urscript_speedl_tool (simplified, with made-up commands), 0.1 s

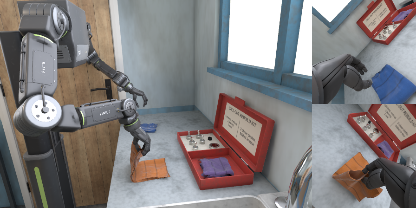R -91 421 745, -29 95 -6, 94 30 19, 0, tips 11 44 100, 20 47 105, 3 49 106, -10 42 102, -23 43 92. L -109 362 1209, 14 99 -1, -99 14 8, 23, tips 13 -22 104, 17 -57 105, 3 -57 105, -11 -57 102, -23 -58 92. Base. Camera 514, -1 28 96, 100 5 0

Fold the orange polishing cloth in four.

right: speedl(in_tool([-0.002, 0.054, -0.004, 0.26, 0.00, -0.01]), a=5)
right: rq_move(255)
right: set_thumb([0.000, 0.000, 0.000])
right: set_index([0.000, 0.000, 0.000])
right: set_middle([0.000, 0.000, 0.000])
right: set_ring([0.000, 0.000, 0.000])
right: set_little([0.000, 0.000, 0.000])
left: speedl(in_tool([0.000, 0.000, 0.000, 0.00, 0.00, 0.00]), a=5)
left: rq_move(184)
left: set_thumb([0.000, 0.000, 0.000])
left: set_index([0.000, 0.000, 0.000])
left: set_middle([0.000, 0.000, 0.000])
left: set_ring([0.000, 0.000, 0.000])
left: set_little([0.000, 0.000, 0.000])
set_base([0.000, 0.000, 0.00])
